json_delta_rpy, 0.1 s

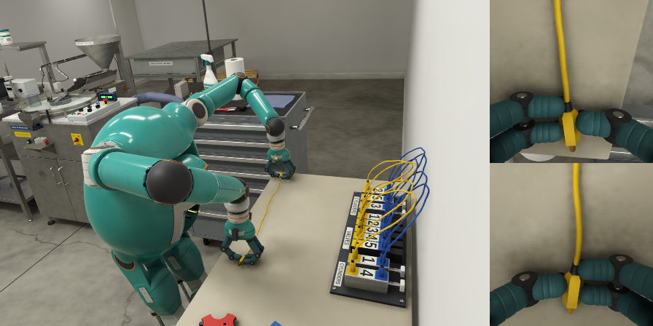R 361 -126 -5, 2 -7 -100, 100 7 1, 7, tips 0 -12 125, 12 13 126, -12 13 128. L 317 401 -5, 2 7 -100, -100 -4 -2, 7, tips 0 12 125, 12 -13 126, -12 -13 127. Base. Camera 763 -923 737, -38 82 -43, 92 37 -10

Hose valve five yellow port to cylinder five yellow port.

{"right": {"position": {"x": -0.3, "y": 0.4, "z": 4.3}, "grip": 0.00, "index": {"index_x": 0.0, "index_y": -1.4, "index_z": -0.5}}, "left": {"position": {"x": 0.0, "y": 0.0, "z": 4.3}, "grip": 0.00}}
